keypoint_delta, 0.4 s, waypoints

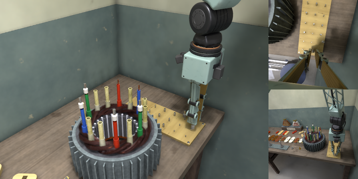R 204 500 639, 0 100 0, 61 0 79, 18. Camera 565, -1 52 85, 100 1 0

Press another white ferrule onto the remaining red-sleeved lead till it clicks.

R500514500500501501500501500
